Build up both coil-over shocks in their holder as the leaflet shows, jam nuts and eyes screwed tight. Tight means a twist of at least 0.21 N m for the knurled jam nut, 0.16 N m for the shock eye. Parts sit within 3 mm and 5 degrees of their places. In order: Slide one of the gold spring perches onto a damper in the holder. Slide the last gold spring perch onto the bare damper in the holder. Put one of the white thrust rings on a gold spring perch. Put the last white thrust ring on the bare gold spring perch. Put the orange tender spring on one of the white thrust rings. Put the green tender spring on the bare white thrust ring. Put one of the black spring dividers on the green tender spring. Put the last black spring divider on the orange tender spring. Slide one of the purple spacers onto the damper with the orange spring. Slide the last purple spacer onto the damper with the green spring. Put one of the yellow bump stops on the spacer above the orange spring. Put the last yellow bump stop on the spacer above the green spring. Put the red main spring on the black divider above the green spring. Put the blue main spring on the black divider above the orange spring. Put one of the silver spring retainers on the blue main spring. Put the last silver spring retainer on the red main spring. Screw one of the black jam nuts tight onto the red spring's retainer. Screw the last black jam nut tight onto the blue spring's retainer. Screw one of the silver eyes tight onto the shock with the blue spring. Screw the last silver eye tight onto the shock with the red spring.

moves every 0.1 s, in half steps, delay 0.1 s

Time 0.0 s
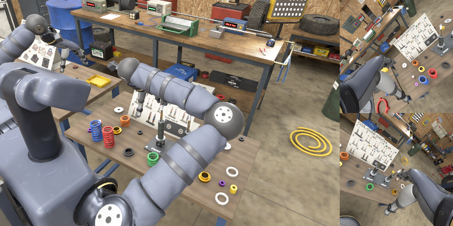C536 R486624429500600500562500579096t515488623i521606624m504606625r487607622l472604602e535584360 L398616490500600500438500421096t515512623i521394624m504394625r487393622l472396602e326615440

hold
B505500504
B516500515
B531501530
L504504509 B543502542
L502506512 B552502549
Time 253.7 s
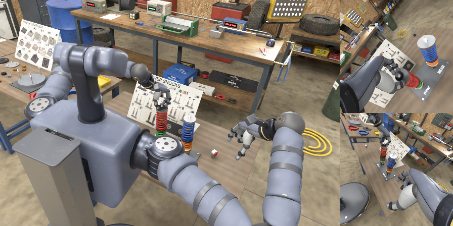C536 R561637394467594496488500599049t515504624i515590625m506544574r490540566l478539560e554619304 L496659483500600500420500441032t520477624i525427625m505431624r490457556l478458551e398607492

Lt495508500i499495500m501494501r500501504l500501504
Lt497501500i499501500r500503504l500501503
Lt499498500r500502504l500500502
Lm500499500
Ll501500502
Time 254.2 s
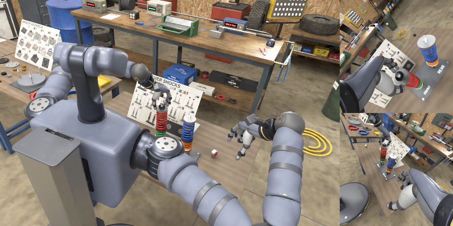C536 R561637394467594496488500599049t515504624i515590625m506544574r490540566l478539560e554619304 L496659483500600500419500441046t515484624i524423625m506424625r490461563l478460556e398607492

Lr500499502
Ll500500502
Ll500500502
Rt500498500i501503500m500500505
Rt500493500i504509500m499503523
Rt500488500i506512500m498526543
Rt500487499i506511499m500550542
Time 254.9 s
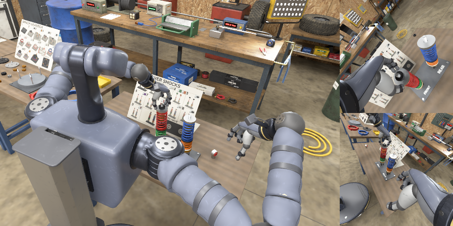C536 R561637394467594496488500599053t515501624i517594626m506543583r490540566l478539560e554619304 L496659483500600500419500441045t515484624i524423625m506423625r490460566l478461559e398607492

Ri505506499m501557524
Rm502534505
Rm501516500
Ri500501500
hold
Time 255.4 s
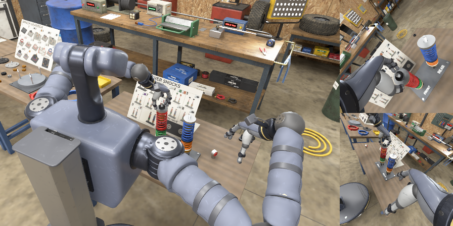C536 R561637394467594496488500599096t515488623i524605625m506604625r490540566l478539560e554619304 L496659483500600500419500441045t515484624i524423625m506423625r490460566l478461559e398607492

R500500502t500509502i500495501m500494500 L498500500
R506504511t500516502i500488501m500488500 L492494501500506500500
R514510520t500514501i500490500m500489500 L483486507498510500500
R520520533500502500500t500510500i500494499m500489500 L465472518
R527528546500504500500t500508499i500492499m500489499 L446456528
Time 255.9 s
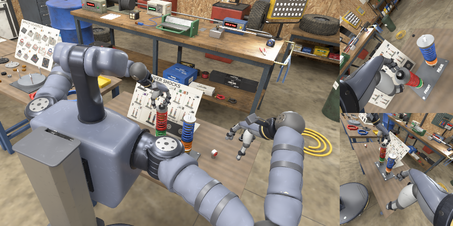C536 R562638396467594496488500599077t515502625i524593626m506596626r490540566l478539560e556619305 L494657483500600500417500444045t515484624i524423625m506423625r490460566l478461559e396607492

R533536557500508498500t500510500i500490500m500488500 L433442534500498500500
R536544565501512494500t500504500i500489500m500489500 L427434537
R537550571501516492500t500504500i500496500m500495500 L427432537500496500500e425478477
R540556574501520492500i500496500m500497500 L425434538500496502500
R538560575503522491500t500503500 L426434540500496502500
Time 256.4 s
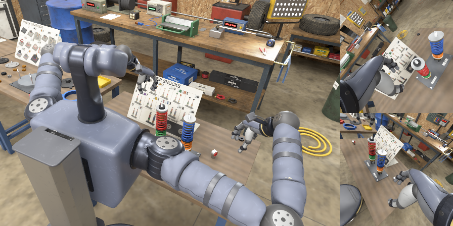C536 R571649412470595498497501600053t515512625i524580626m506579625r490540566l478539560e565619315 L477642492501600500418501443045t515484624i524423625m506423625r490460566l478461559e376603488

R536562575501524492500t500501500i500499500m500498500 L428434539498496500500
R536560577500526490500t500506499i500496499m500496499r500500498l501500499 L433440536
R536560577500526490500t500502500i500498500m500499500r500500499l501500500 L444450530500498500500
R536560577500528490500i501500500m500501500r500500501 L461466521
R534560579500530488500t500498500i500501500r500500501l500500501 L478480512
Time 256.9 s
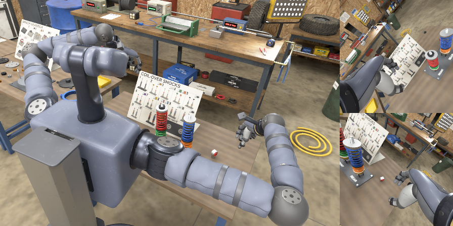C536 R582666434477597504519501598044t515517624i524576625m506576625r490540565l479539559e575621330 L458625502501600500420500440045t515484624i524423625m506423625r490460566l478461559e362602482

R536558579498530488500i500501500 L491492506
R536556579498530490500
R535556581498530490500
R535556581496528489500e516532589
R537554583496528489500
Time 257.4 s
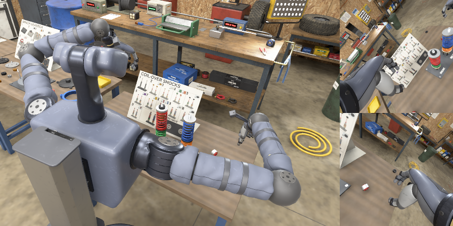C536 R592683455487599506545501589048t515516624i524578625m506578625r490540566l479539560e582630350 L455622504500600500420500440045t515484624i524423625m506423625r490460566l478461559e360602481

R537550585496528491500
R537552583496526491500
R539552582496526491500
R539552582495524493500
R537550583495520495500
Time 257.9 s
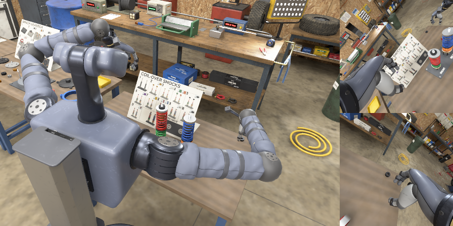C536 R603698478495600503565500576048t515515624i524578625m506578625r490540566l479539560e582640378 L455622504500600500420500440045t515484624i524423625m506423625r490460566l478461559e360602481

R536548579497518494500
R533544571499514494500
R529540560499510494500
R525536546
R517528529
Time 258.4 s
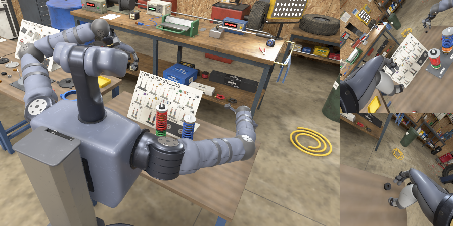C536 R612711498499600500576501566048t515515624i524578625m506578625r490540566l479539560e571648406 L455622504500600500420500440045t515484624i524423625m506423625r490460566l478461559e360602481

R509520515
R505510505
hold
hold
hold
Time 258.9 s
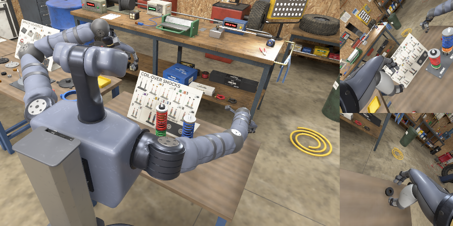C536 R615716503500600500576500565048t515515624i524578625m506578625r490540566l479539560e565650414 L455622504500600500420500440045t515484624i524423625m506423625r490460566l478461559e360602481

hold
R500508500
R500518500
R500528500
R502532500t500504500i500496500m500496500
R500528500t500505500i500495500m500495500
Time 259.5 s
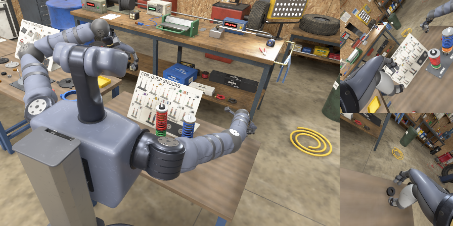C536 R615719503500600500576500565048t515515624i524578625m506578625r490540566l479539560e563651416 L455622504500600500420500440045t515484624i524423625m506423625r490460566l478461559e360602481

R500520500t500505500i500495500m500495500
R500512500t500502500i500499500m500499500
Rt500506499i500497499m500498499r500500498l500500499
Rt501511498i499495499m500495499r500500497l501500497
Rt501512498i499494499m500494499r500500497
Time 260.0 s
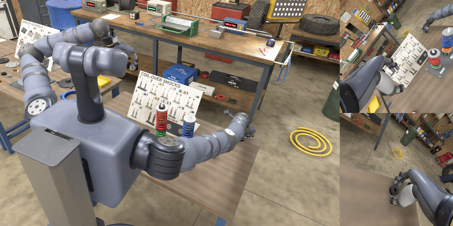C536 R615724503500600500576500565037t515521624i524572625m506572625r490540566l479539560e560653418 L455622504500600500420500440045t515484624i524423625m506423625r490460566l478461559e360602481

Rt500510498i499495499m500495499r500500497l501501497
Ri500494499m500496499r500500497
Rm500495499r500500497l500500498
R500502498498500500500t500508498r500500497l500500498
Rl500500498
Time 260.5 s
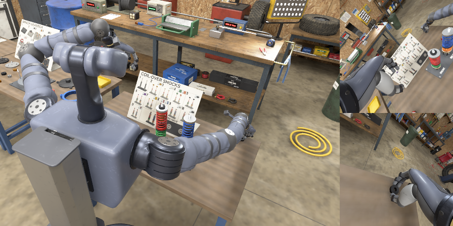C536 R615724503500600500576500565026t516528623i524568625m506568624r490540561l479540555e560653418 L455622504500600500420500440045t515484624i524423625m506423625r490460566l478461559e360602481

Rt500509498i499494499r500501497l500501498
R500500500
R500494500
R500484500t501509498m500495499r500501499l500501498
R500474500
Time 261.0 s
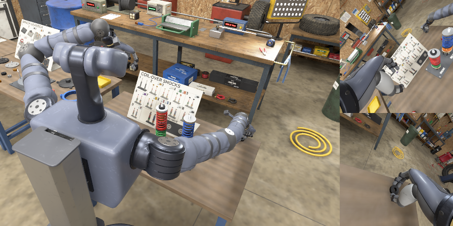C536 R615724503500600500576500565026t515528623i524568625m506568625r490541557l478541553e560653418 L455622504500600500420500440045t515484624i524423625m506423625r490460566l478461559e360602481

R500470500
R500472500t501510498m500495498r499501499
R500478500e513484492
R500488500
R500496500
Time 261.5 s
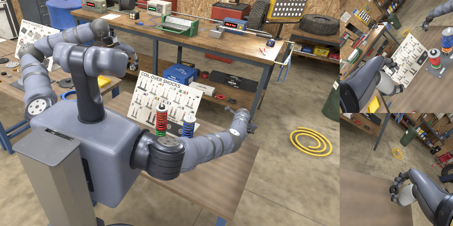C536 R615717503500600500576500565025t516527624i524567625m506567625r490542556l478541551e564650415 L455622504500600500420500440045t515484624i524423625m506423625r490460566l478461559e360602481

hold
hold
hold
R500490500500498500500
R498478498500494500500
R491460496500486500500
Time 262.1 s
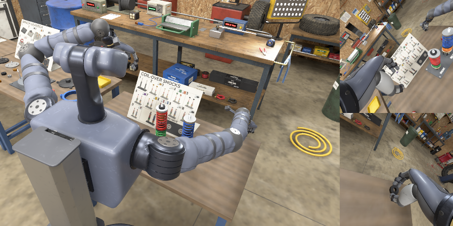C536 R615716503500600500576500565025t516527624i524567625m506567625r490542556l478541551e565649415 L455622504500600500420500440045t515484624i524423625m506423625r490460566l478461559e360602481

R481444493500476500500
R467430488500466500500
R452424484500458502500
R444424482500452502500
R441428478500446500500e529470448
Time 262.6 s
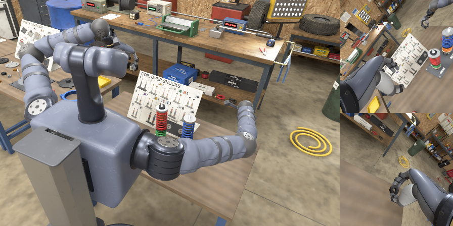C536 R607700500500600500556500583025t516527624i524567625m506567625r490542556l478541551e574644403 L455622504500600500420500440045t515484624i524423625m506423625r490460566l478461559e360602481

R441434478500444502500
R441438478500444502500
R441444478498444502500
R444446480498442502500
R444446480500442502500
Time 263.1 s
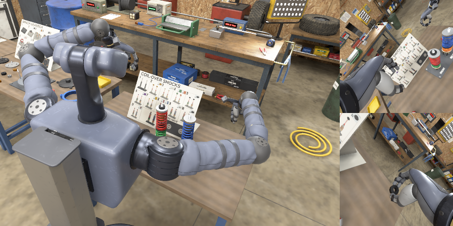C536 R591683494501600500508500600025t516527624i524567625m506567625r490542556l478541551e579638392 L455622504500600500420500440045t515484624i524423625m506423625r490460566l478461559e360602481

R443450478500444502500
R443452476498444502500
R443452476498444502500
R441454478500444502500
R441456476500444500500e497486517
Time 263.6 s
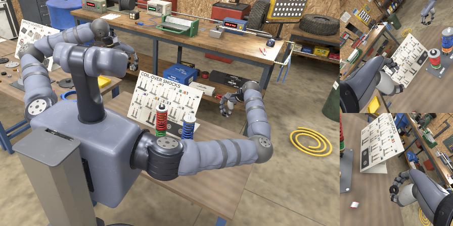C536 R576669488500600500456500590025t516527624i524567625m506567625r490542556l478541551e580635391 L455622504500600500420500440045t515484624i524423625m506423625r490460566l478461559e360602481

R441456474498444500500e495482519
R438458472498444502500e494484523
R434458471498442502500
R431458468498442500500
R427458464498444500500
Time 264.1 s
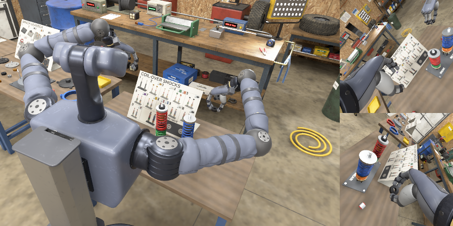C536 R559657480500600500416500554025t516527624i524567625m506567625r490542556l478541551e579632395 L455622504500600500420500440045t515484624i524423625m506423625r490460566l478461559e360602481

R424462461498446502500
R421466457498448502500
R421474455498454500500
R429488458500462500500e497496507
R445500463498472502500
